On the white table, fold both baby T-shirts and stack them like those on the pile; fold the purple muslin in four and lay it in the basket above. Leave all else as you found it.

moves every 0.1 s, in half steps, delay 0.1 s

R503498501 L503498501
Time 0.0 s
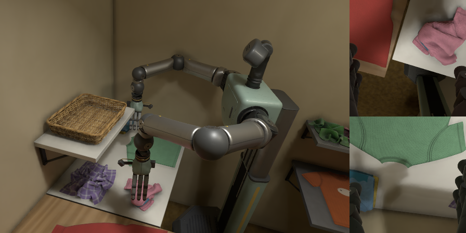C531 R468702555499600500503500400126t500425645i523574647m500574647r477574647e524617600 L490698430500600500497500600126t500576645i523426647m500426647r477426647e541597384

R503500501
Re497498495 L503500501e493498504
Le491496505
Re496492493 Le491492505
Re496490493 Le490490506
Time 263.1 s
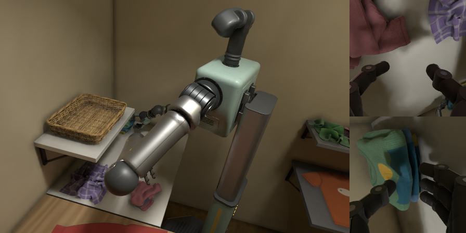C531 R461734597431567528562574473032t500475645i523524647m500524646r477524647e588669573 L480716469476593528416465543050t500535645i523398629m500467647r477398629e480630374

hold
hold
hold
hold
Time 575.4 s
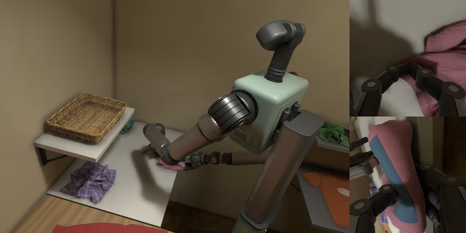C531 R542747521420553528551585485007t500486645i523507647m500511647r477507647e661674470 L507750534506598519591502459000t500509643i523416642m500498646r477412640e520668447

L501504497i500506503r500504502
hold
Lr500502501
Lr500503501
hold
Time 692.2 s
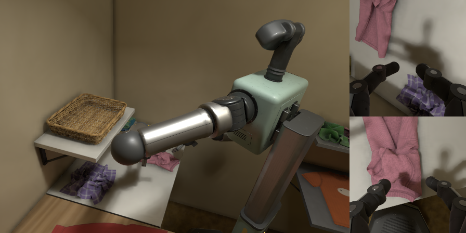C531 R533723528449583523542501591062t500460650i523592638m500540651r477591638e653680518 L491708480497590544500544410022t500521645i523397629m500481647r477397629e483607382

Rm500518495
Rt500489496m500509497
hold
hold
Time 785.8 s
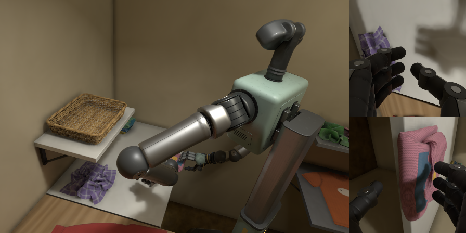C531 R549750523415550519451413510069t500456645i523543647m500543646r477543647e670673531 L491726462449577538562564454007t500513645i523488647m500488647r477488647e487625385

R498498501
R486500504498504501500t500504500i500496500m500496500r500496500
R474500508t500507500i500493500m500492500r500493500
R472500507t500510500i500490500m500490500r500490500
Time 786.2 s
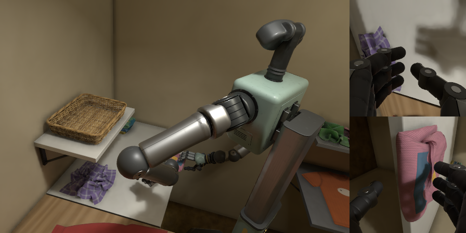C531 R547750524416550519451413511068t500456645i523543647m500542646r477542647e669673530 L491726462449577538562564454007t500513645i523488647m500488647r477488647e487625385

R474498508500502500500t500512500i500489500m500489500r500489500 L502498499
R484496505t500512500i500488500m500488500r500488500
R494494501t500512500i500488500m500488500r500488500
R502494499i500488500m500488500r500488500
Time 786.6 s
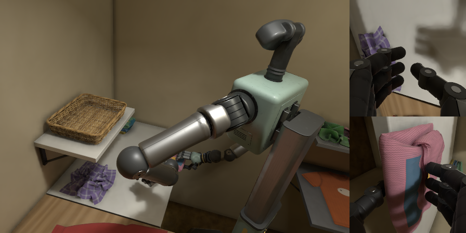C531 R542750526416550521452413512045t500468645i523531647m500530647r477530647e665675529 L491726462449577538562564454007t500513645i523488647m500488647r477488647e487625385

R504494500t500499500i500488500m500488500r500488500
R503494501i500488500m500488500r500488500
R503496501t500506498i500499499m500499499r500499499
R504498500t500511498i500500499m500501499r500500499
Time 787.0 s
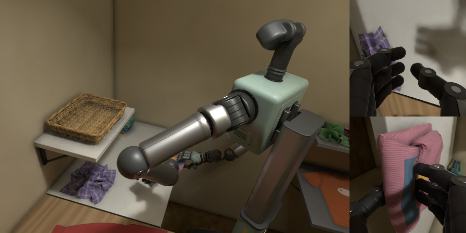C531 R542749525416550521452413512028t500470646i523517647m500516647r477516647e666674530 L491726462449577538562564454007t500513645i523488647m500488647r477488647e487625385

R506500499t500512498m500502499
R506502499t500508499
R506502499
R506502499t500504499i500499500m500499500r500499500
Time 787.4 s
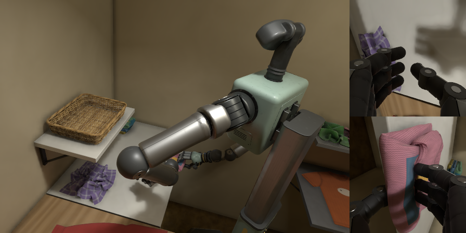C531 R543749525416550521452413512020t500478644i523517646m500516646r477516646e666674529 L491726462449577538562564454007t500513645i523488647m500488647r477488647e487625385

R504504500i500498500r500498500
R504506500t500503499m500498500
R506504499t500503500i500498500m500498500r500498500
R506504499t500504499i500497499m500497499r500497499
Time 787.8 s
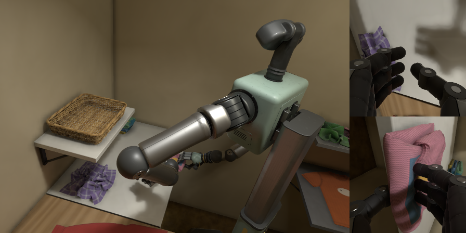C531 R543750525416550521452413512016t500482643i523516646m500515646r477515646e666674529 L491726462449577538562564454007t500513645i523488647m500488647r477488647e487625385

R506504499t500504499i500497499r500497499
R505504497t500505499i500496499m500496500r500496499
R506506499t500505499i500496499m500497500r500496499
Rt500505498i500496499m500496499r500496499
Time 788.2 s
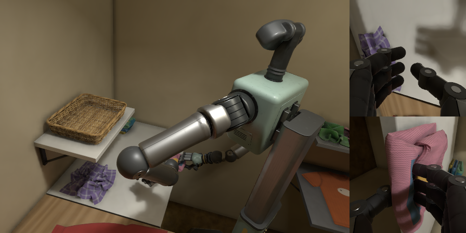C531 R544751525416550521452413512010t500486643i523514646m500513645r477513646e666675529 L491726462449577538562564454007t500513645i523488647m500488647r477488647e487625385

R506504499t500505498i500495499m500496499r500495499
Rt500505499i500494499m500495499r500494499
Rt500505498i500494498r500494498
Rt500506498i500493498m500493498r500493498
Rt500507498i500492498m500492498r500492498
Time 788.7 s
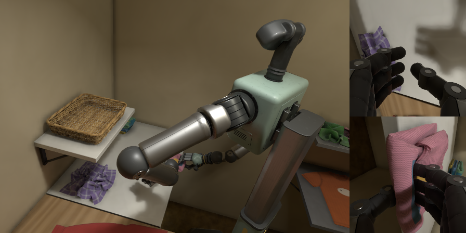C531 R544751525415549521452413512004t500490642i523512646m500512646r477512646e666675529 L491726462449577538562564454007t500513645i523488647m500488647r477488647e487625385

Rt500507497
Rt500507497i500492498
Rt500508497i500492497m500491497r500492497
R504504500
R504498500i500492497e498496513
R503490501500498496500e500494516
R501484502r500493498
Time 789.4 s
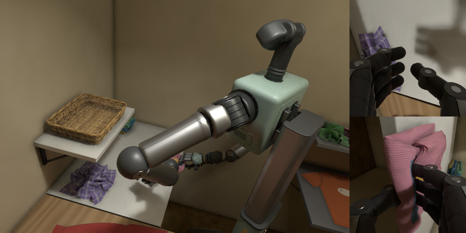C531 R544750525416550520452413512003t500491642i523510646m500512646r477509646e666674529 L491726462449577538562564454007t500513645i523488647m500488647r477488647e487625385

R498480501500500496500i500494498
R498478501t500505498i500496499m500492498r500497499
R498478501499500498500t500506497m500491497r500497499
R496478500499498498500t500507497i500497499r500497499
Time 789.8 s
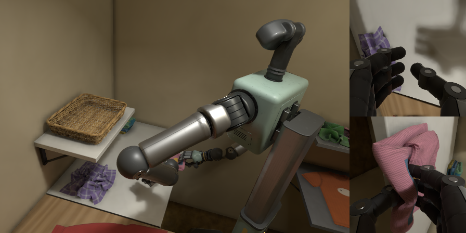C531 R544747525417552520449415512003t500491642i523506645m500512647r477505645e667673531 L491726462449577538562564454007t500513645i523488647m500488647r477488647e487625385

R493478504t500509497i500496499m500490497
R491476505499500498500t500509496r500497499
R492476502
R492476502500500496500t500509496i500496499m500489496r500497499
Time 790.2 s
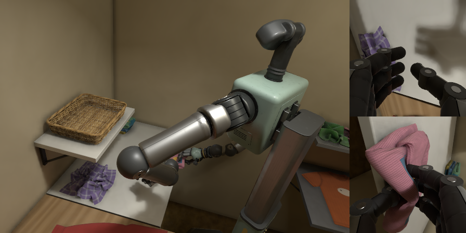C531 R542742526418553519448415512002t500492643i523505645m500512647r477504644e668672533 L491726462449577538562564454007t500513645i523488647m500488647r477488647e487625385

R492476502
R490478503499500498500
R490478503499500498500t500510496
R493476504m500488496
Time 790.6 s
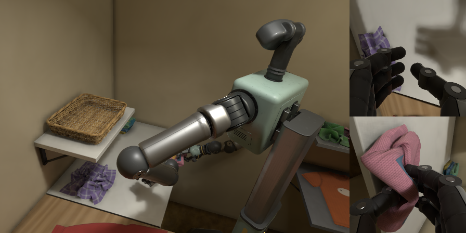C531 R539737526419555519446417513002t500492643i523503645m500512647r477502644e667672535 L491726462449577538562564454007t500513645i523488647m500488647r477488647e487624385

R495478503499500498500
R497486502r500497499
Rt500510495
Ri500496498
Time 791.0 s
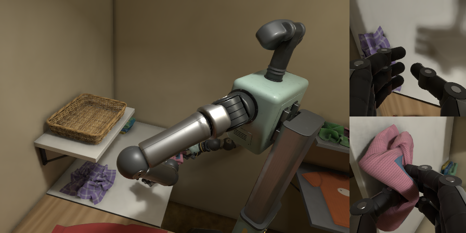C531 R538734527420557519445418513002t500492643i523504645m500512648r477502644e667672536 L491726462449577538562564454007t500513645i523488647m500488647r477488647e487624385

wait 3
Ri500505500r500506501
Rr500505501
Ri500505501r500505501
Ri500506501r500506501
Ri500506501r500506501
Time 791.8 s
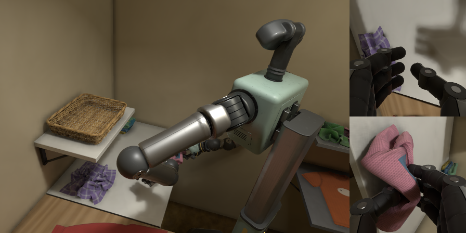C531 R538734527420557519445418513002t500492643i523508645m500512648r477506645e667672536 L491726462449577538562564454007t500513645i523488647m500488647r477488647e487625385

Ri500506501r500506501
Ri500505501r500506501
Rr500505501
hold
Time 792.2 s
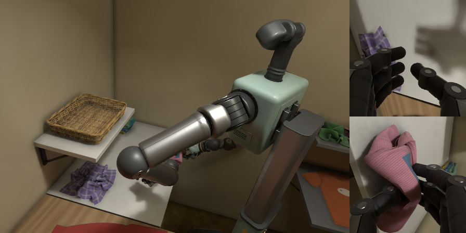C531 R538734527420557519445418513002t500492643i523515646m500512648r477513646e667672536 L491726462449577538562564454007t500513645i523488647m500488647r477488647e487625385

hold
hold
R493482504500502496500
R483464507498502492500
